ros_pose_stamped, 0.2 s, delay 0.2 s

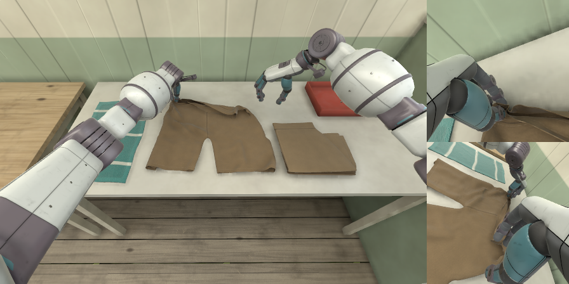R 756 -229 203, 0 0 -100, 37 93 0, 48, tips 21 24 153, 30 92 155, 5 92 154. L 963 200 31, 0 1 -100, -92 -38 -1, 0, tips 23 -53 151, 33 -71 154, 6 -67 153. Base. Head 0 52. Camera 136 -1 715, 61 0 -79, 0 -100 0
right_pose: {position: {x: 0.7564, y: -0.2294, z: 0.2035}, orientation: {x: 0.186, y: 0.983, z: 0.000, w: 0.000}}
right_gripper: {position: 0.0479}
right_thumb: {thumb_x: 0.0212, thumb_y: 0.0240, thumb_z: 0.1535}
right_index: {index_x: 0.0301, index_y: 0.0922, index_z: 0.1549}
right_middle: {middle_x: 0.0055, middle_y: 0.0925, middle_z: 0.1544}
left_pose: {position: {x: 0.9632, y: 0.2002, z: 0.0311}, orientation: {x: -0.832, y: 0.555, z: 0.002, w: 0.006}}
left_gripper: {position: 0.0000}
left_thumb: {thumb_x: 0.0230, thumb_y: -0.0534, thumb_z: 0.1514}
left_index: {index_x: 0.0331, index_y: -0.0708, index_z: 0.1545}
left_middle: {middle_x: 0.0064, middle_y: -0.0671, middle_z: 0.1526}
base: {forward: 0.0000, left: 0.0000, turn_left: 0.000}
head: {pan: -0.001, tilt: 0.909}

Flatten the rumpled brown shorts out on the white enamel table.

right_pose: {position: {x: 0.7919, y: -0.1855, z: 0.1823}, orientation: {x: 0.239, y: 0.971, z: -0.009, w: -0.004}}
right_gripper: {position: 0.0535}
right_thumb: {thumb_x: 0.0212, thumb_y: 0.0213, thumb_z: 0.1535}
right_index: {index_x: 0.0301, index_y: 0.0953, index_z: 0.1548}
right_middle: {middle_x: 0.0055, middle_y: 0.0945, middle_z: 0.1544}
left_pose: {position: {x: 0.9635, y: 0.2005, z: 0.0306}, orientation: {x: -0.832, y: 0.555, z: 0.002, w: 0.006}}
left_gripper: {position: 0.0002}
left_thumb: {thumb_x: 0.0259, thumb_y: -0.0821, thumb_z: 0.1373}
left_index: {index_x: 0.0288, index_y: -0.0491, index_z: 0.1451}
left_middle: {middle_x: 0.0069, middle_y: -0.0594, middle_z: 0.1485}
head: {pan: -0.001, tilt: 0.907}
